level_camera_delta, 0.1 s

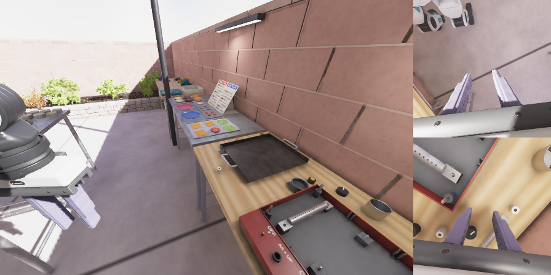R 641 440 100, 0 100 0, 69 0 72, 46. L -279 315 162, 0 100 0, -100 0 -3, 47. Base. Camera 1379, 0 52 85, 100 0 0

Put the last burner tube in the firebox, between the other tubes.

R552500469500523499500 L500500500500500500500 B500500500
